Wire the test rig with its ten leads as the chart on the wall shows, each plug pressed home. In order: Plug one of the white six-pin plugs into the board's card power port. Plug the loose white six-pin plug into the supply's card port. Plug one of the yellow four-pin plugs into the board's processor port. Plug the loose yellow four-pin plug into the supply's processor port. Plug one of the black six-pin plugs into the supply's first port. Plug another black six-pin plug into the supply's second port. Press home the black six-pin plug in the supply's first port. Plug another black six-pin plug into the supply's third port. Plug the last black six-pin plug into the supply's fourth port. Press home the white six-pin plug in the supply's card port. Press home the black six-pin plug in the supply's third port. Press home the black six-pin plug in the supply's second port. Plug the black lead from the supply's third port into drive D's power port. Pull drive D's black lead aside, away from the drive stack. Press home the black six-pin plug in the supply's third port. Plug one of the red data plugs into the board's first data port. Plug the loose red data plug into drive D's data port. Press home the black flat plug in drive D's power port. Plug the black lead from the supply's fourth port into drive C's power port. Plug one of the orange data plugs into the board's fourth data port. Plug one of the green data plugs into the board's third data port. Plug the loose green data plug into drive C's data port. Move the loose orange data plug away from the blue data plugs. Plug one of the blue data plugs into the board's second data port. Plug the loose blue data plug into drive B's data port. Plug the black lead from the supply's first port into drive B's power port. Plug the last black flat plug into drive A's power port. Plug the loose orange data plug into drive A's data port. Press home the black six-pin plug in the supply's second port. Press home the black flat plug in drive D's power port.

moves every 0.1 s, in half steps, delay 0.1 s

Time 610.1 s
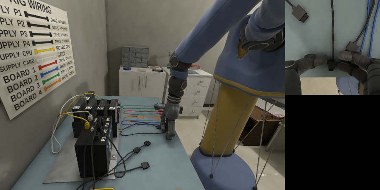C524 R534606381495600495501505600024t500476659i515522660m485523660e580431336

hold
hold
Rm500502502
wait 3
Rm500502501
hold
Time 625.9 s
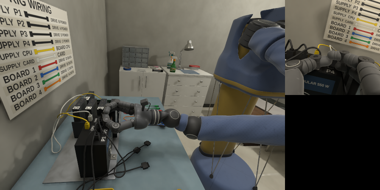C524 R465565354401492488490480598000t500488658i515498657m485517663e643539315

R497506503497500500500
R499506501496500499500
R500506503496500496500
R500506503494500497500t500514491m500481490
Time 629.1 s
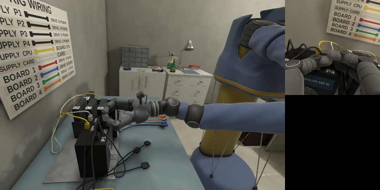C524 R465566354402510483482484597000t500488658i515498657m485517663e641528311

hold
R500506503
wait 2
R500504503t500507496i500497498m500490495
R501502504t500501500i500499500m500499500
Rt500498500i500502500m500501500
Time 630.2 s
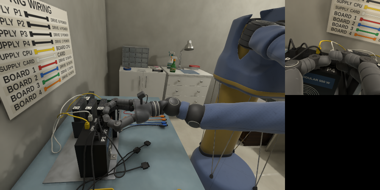C524 R466566354402511483481484597005t500484658i515502657m485521663e642527310

R541476510t500489501i500520502m500513496e528486495
R545458509t500495500i500514502m500507498e533472491
R544448510i500507501m500498499
R530464507t500500499m500494500
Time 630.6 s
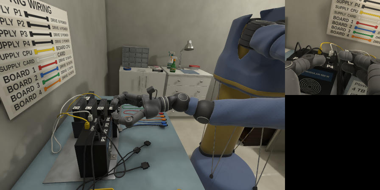C524 R475560355402511483482485597034t500472659i515524660m485533660e648523309

Rm500494500
hold
hold
Rt500500501m500500501
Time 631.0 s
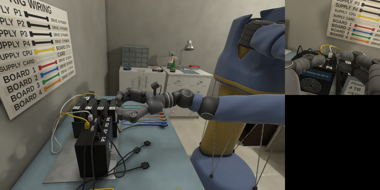C524 R477557356402511483482485597032t500472658i515526660m485527660e651521308

Rt500493508i500508507m500507508
Rt500474518i500528517m500527517
Rt500457519i500549519m500548518
Rt500451510i500553509m500553509
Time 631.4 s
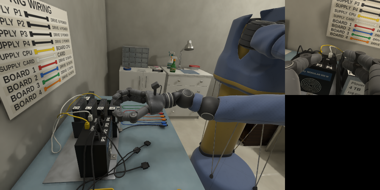C524 R477557356402511483482485597067t500455673i515545674m485545674e651521308

hold
Rt500479496i500516497m500516497
Rt500491497
hold
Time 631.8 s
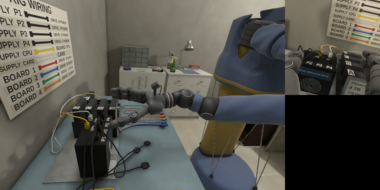C524 R477557356402511483482485597152t500411677i515589678m485589678e651521308

R501494501500500497500t500504500i500496500m500496500
R499490501502504484500t500513500i500488500m500488500
R497488500503508472500i500488500m500488500e490398479
R499484499503508466500t500509500i500489500m500489500e489384480
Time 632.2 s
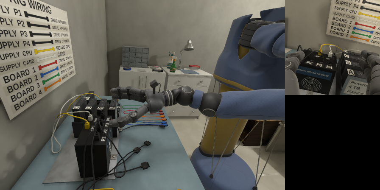C524 R477557356403518485483485597140t500418677i515581679m485581678e651515307

R500484497503510463500t500506500i500489500m500489500e472366486
R499482496503510460500t500506500i500489500m500489500
R499484496503510460500t500506500i500489500m500489500
R497486497503508460500t500507500i500489500m500489500
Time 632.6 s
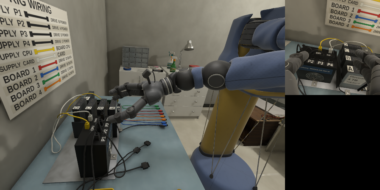C524 R476555355410542492486487598118t500427677i515567678m485567678e646488304

R497486497500508460500t500507500i500489500m500489500
R497484497500510460500t500508500i500489500m500489500e428372526
R496484499502510462500t500509500i500489500m500488500e427384532
R496484499500508460500t500509500i500488500m500488500e425402534
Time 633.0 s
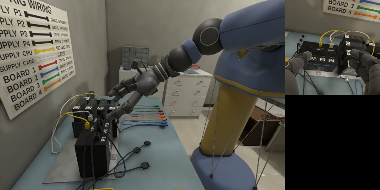C524 R476553354424565498489490599095t500436677i515554678m485554678e634460307

R494484497499508462500t500509500i500488500m500488500e422416537
R494486497499510462500t500509500i500488500m500488500e420426539
R493486498499512462500t500509500i500488500m500488500e420434541
R493488498498512463500t500511500i500487500m500488500e416442546
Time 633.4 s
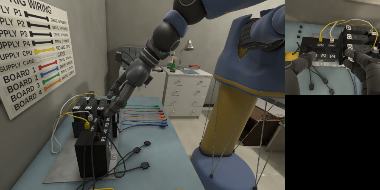C524 R475551353445583503494492600069t500447677i515539678m485539678e620441314

R494490500498514466500t500512500i500487500m500487500e413450548
R493488501498516466500t500512500i500494500m500494500
R493490498496518467500t500513500i500495500m500495500
R492492500495522469500t500513500
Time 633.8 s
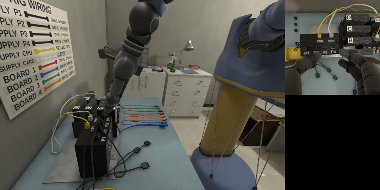C524 R474550352468595506503494600043t500462677i515527678m485527678e604428324

R492492500493524470500t500503499i500496499m500496499
R492492500493526473500t500509496i500491497m500491497
R492494500493526476500t500505499i500498499m500498499
R493496501493528479500t500511498i500495499m500495499
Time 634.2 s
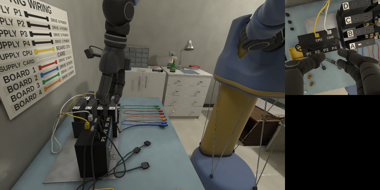C524 R472549352490599506520496598025t500473675i515520677m485520677e587420337

R493498501493532482500t500514497i500492498m500492498
R493498501493534484500t500498501i500505501m500504501
R493500501493534490500i500507502m500507502
R493500501494536494500t500491503
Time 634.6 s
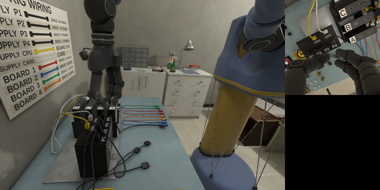C524 R471550351503600502543497590017t500480675i515519677m485519677e573415350

R496500501496536496500
R494500500497536497500
R494502503499536499500e467498535
R494502503500536500500
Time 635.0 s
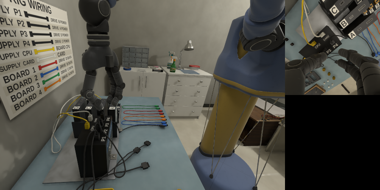C524 R469551351506600498565497576027t500474677i515524678m485524678e567412358

R496502501501536501500
R496504501501536501500
R494504503501538501500
R494502503501538501500
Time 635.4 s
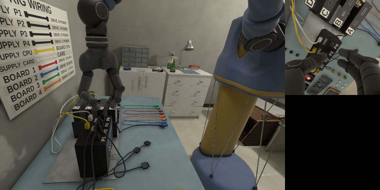C524 R467552351506600497584497555027t500474677i515524678m485524678e564410363

R496500501501536501500
R496502501503536503500
R496502501503536503500
R496502501501536501500
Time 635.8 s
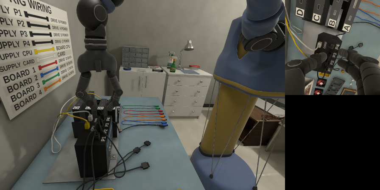C524 R466553351504600498596497529027t500474677i515524678m485524678e563408366

R494502503500534500500
R497500503500520500500
hold
R501496501501500501500
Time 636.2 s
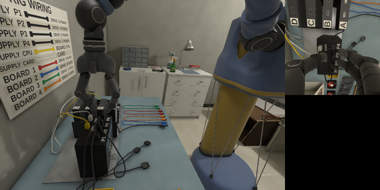C524 R464554351503600498599497510027t500474677i515524678m485524678e561408369

hold
R503498503500500500500t500503500i500497500m500497500
R500512508t500506498i500496499m500496499
R498526513t500503500i500498500m500497500
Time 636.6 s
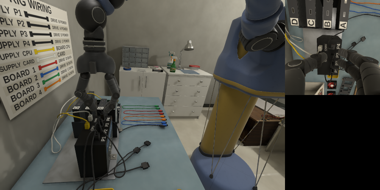C524 R464555351503600498599497510025t500476677i515523678m485523678e561408368

R500528514t500507498i500495498m500495498
R501520513t500499500i500501500m500501500
R503514514t500498501i500501501m500501501
R503510514
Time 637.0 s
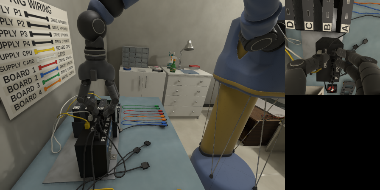C524 R464561353503600498599497510018t500480675i515520677m485520677e559411368

R501504510t500498501
Rt500499501
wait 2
Rt500505500i500495500m500495500
Rt500507500i500494500m500494500
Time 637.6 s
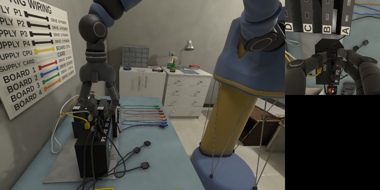C524 R464562355503600498599497510022t500477677i515522678m485521678e558412368

Ri500494500m500494500
R503498503t500507499i500494499m500494499
Rt500507499i500499499m500494499
Rt500506500m500495500
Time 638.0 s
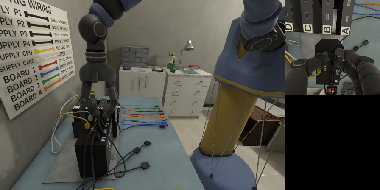C524 R464562355503600498599497510009t500483677i515516679m485515678e558412368

Rt500506500m500501500
Rt500502499i500499500m500499500
Rt500506497i500494499m500495498
Rt500509495i500490497m500491497
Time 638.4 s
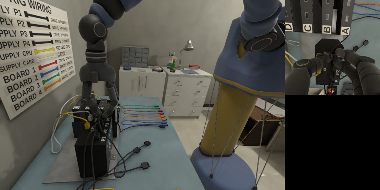C524 R464562355503600498599497510004t500489677i515517678m485513678e558412368

Ri500491497
hold
R501496501t500507497
Rm500498499
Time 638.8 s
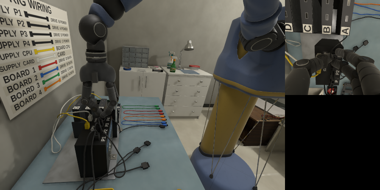C524 R464562355503600498599497510000t500491676i515516678m485507676e558412368

hold
Rt500508497i500491497m500497499
R503496500t500511495i500488496m500495498
R503498497t500512495m500494498
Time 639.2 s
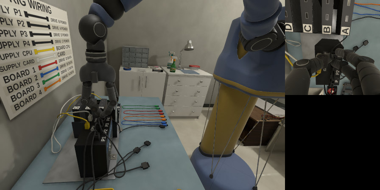C524 R464562355503600498599497510000t500491676i515516678m485506676e558412368

R503498497
R503500497t500512494i500487495
Rt500514493i500485494m500493497
R503504500t500516492i500483494m500492496
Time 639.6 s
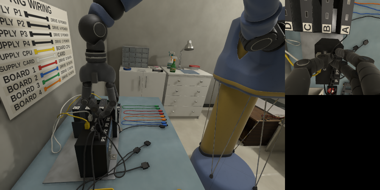C524 R464562354503600498599497510000t500492675i515516678m485504676e558412368

R501508501t500516492m500492496
R501510501t500516492
R503512500i500482493
R503516500e482518507
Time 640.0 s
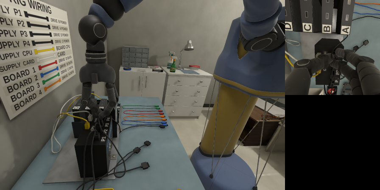C524 R464563354503600498599497510000t500493675i515516678m485503675e558413367

hold
hold
hold
hold
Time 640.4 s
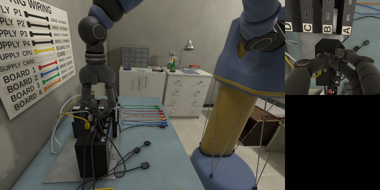C524 R463564354503600498599497510000t500493675i515515678m485503674e557413368

R504508499
R503508500
hold
R503508500
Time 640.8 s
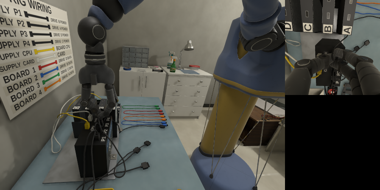C524 R463564354503600498599497510000t500496673i515510676m485502674e557413368

R504506501
R507506502
R507508502i500492497
R506510503
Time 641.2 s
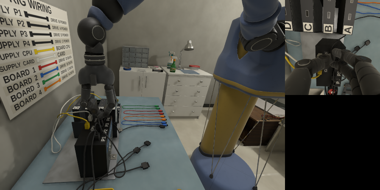C524 R463564354503600498599497510000t500496673i515507675m485503674e557414368

hold
hold
R507508502t500512494
Rt500504497i500498499m500500499
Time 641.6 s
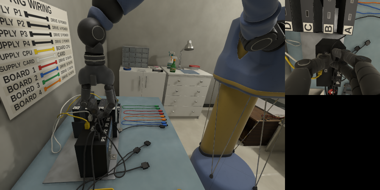C524 R463564354503600498599497510000t500496673i515507675m485502674e556414369

R507506502t500490501i500508501m500512502
Rt500481503i500516502m500520504
R507502502t500481503i500517503m500522505
Rt500487503i500514503m500520505
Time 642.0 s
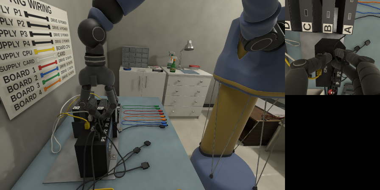C524 R463565354503600498599497510008t500484675i515517677m485512675e556414368

R506494503t500491502i500509502m500516504
R506494503t500492502i500505501m500513503
R506494503t500493501i500501500m500510502
R506494503t500494501i500498499
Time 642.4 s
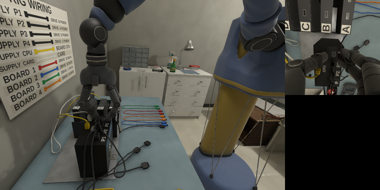C524 R464565354503600498599497510030t500476676i515530679m485526678e557413368

R506494503t500495501i500495499m500506501
R506494503500498500500i500493499m500504501
R503492503501486499500i500491498m500503501
R500488503506474497500t500498501i500490498
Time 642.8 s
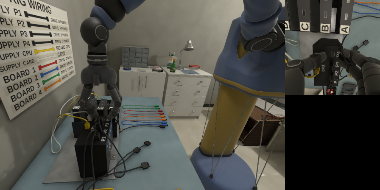C524 R465564354503600498599497512034t500472677i515531679m485527678e558412368

R500490503507468496500t500499501i500489498m500503501
R501492501506468497500t500501500i500489498m500503501
R501492501507468499500i500489497m500503501
R501490501507466499500t500502499
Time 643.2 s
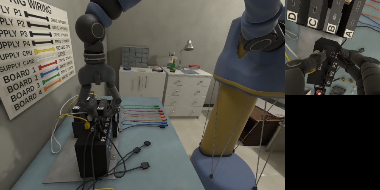C524 R465563354505600504594494534031t500472677i515527679m485524678e559415363

R499490501507466499500i500490497
R500492503507466499500t500502500i500489497
R500492503508468500500t500502500
R501492501508470500500i500489497
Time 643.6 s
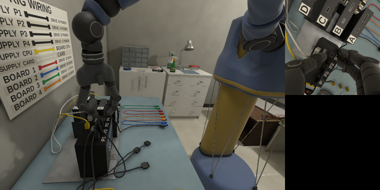C524 R464562355504599511582490556028t500474677i515526679m485523678e563420356

R501492501506480500500
Ri500489497m500506502
Ri500488496m500507502
hold
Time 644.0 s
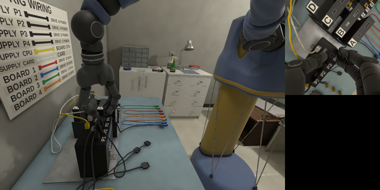C524 R464561355503599515575488565026t500475677i515525679m485522678e565423352

hold
Rm500508501
hold
R501494501500502500500t500505500i500489498m500499501
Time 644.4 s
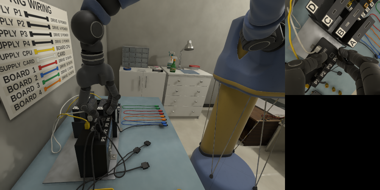C524 R464561355503599515575488565026t500475677i515524678m485522678e565423352

R501494501496514501500i500493499m500497500
R501496501493526501500t500506500m500496501
R501496501493532501500t500506500i500493499m500496500
R501496501493532504500t500505500m500496501
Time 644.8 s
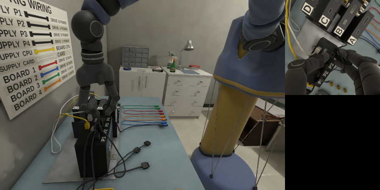C524 R464561354504599511583491555015t500481677i515521679m485516678e564421355

R501496501493532504500t500506500i500493499m500496500
R503496500493534504500t500505500i500493499m500496500
R501498501493534504500t500505500i500493499m500495500
R501496501494532506500t500505499i500493499
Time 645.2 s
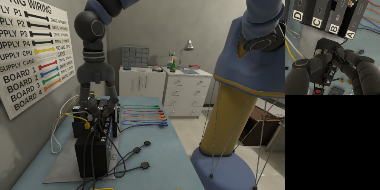C524 R464561354503600504594496533003t500488677i515516679m485510678e561416361

R503496503494532506500t500505500i500493499m500496501e486490525
R503496500494530506500t500505500i500493499m500496500
R503496503497518503500t500499500i500493499m500496500
Ri500492499m500496500
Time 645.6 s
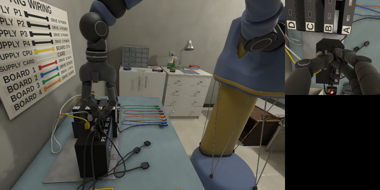C524 R464561354500600500599500511000t500492677i515512679m485506678e561412365

Rt500500499i500491499
R501496501500500500500t500505499i500496498m500499499
Rt500509497i500494496m500497498
hold
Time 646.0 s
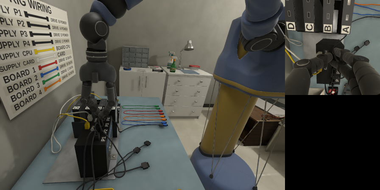C524 R464561354500600500600500510000t500490677i515510680m485504678e561411366

hold
hold
R510496502499500504500
R517498503498500507500t500501498i500498498m500501499
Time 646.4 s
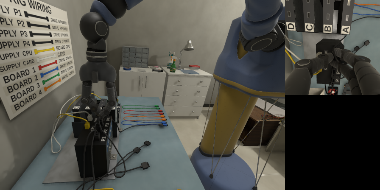C524 R464561354500600500600500510000t500491677i515510679m485504678e561411366

R520496503500500508500t500492499i500507499m500511500
R518498504500500506500t500485500i500512499m500517500
R517498503500500506500t500485501i500512499m500518501
R517500506498500507500t500491500i500509499m500515501
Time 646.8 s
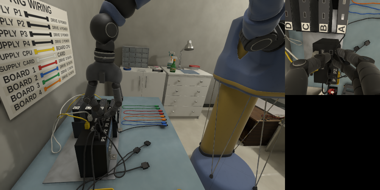C524 R467562354495600500599505510014t500481677i515520679m485514677e566409362

R518498504498500507500t500497500m500512501
R518498504500500506500m500509501
R514502503i500497499m500507501
R510506502500500503500i500495499
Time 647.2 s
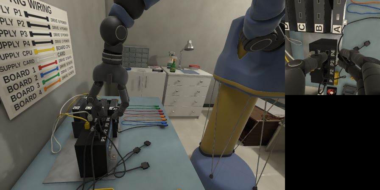C524 R471562355490600499599510510029t500475677i515529679m485525678e570408359

R506508503i500494499
R506508503i500492498m500504501
R506508503i500491498
R507506502i500491498m500503501
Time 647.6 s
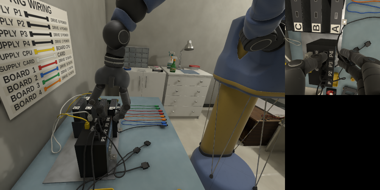C524 R471565355490599499599510510029t500475677i515528678m485525677e571409357

R504502501i500491498
Ri500491498m500504502
Ri500491498
Ri500491498
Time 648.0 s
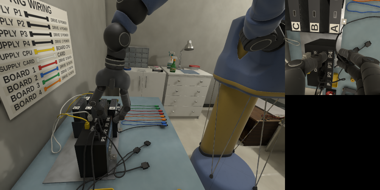C524 R472566355490599499599511510026t500475677i515525678m485522678e571410357

Ri500491498
hold
hold
Rm500507502
